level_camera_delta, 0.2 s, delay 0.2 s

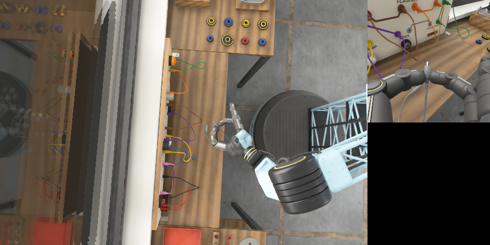R 156 1326 105, -62 45 64, 70 -4 71, 4, tips 0 -17 158, 30 102 174, 0 10 161, -30 97 176. Base. Camera 1467, 1 100 9, 100 -1 0

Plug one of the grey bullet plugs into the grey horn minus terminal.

R484409514509484516496t500518488i500505497m500471478r500500500
